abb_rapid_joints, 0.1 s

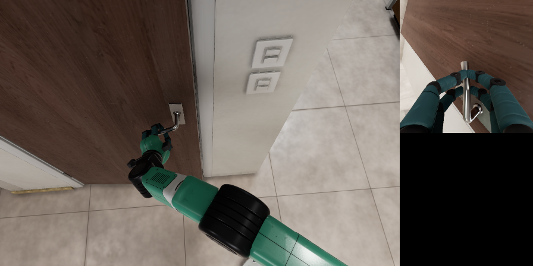R joints -54 68 67 102 -41 -90, 612 491 985, 77 -3 -64, 58 44 68, 0, tips 19 -4 145, 18 5 145, -18 12 147, -18 -11 146. Torso joints 936. Camera 222 354 1866, 40 0 -92, -7 -100 -3
MoveAbsJ [-54.3,68.3,67.2,102.4,-41.0,-89.9], vmax, fine, tool0;
g_MoveTo 0.0;
Set_thumb [18.8,-3.9,144.8];
Set_index [18.4,5.3,145.1];
Set_middle [-18.4,11.9,146.6];
Set_ring [-18.4,-11.0,146.3];
Set_torso [936.0];

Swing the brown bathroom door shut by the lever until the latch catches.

MoveAbsJ [-51.1,69.4,64.6,100.9,-37.7,-93.6], vmax, fine, tool0;
Set_thumb [18.0,24.0,125.0];
Set_index [18.4,-34.7,113.2];
Set_middle [-18.4,-33.4,112.6];
Set_ring [-18.4,33.6,113.3];
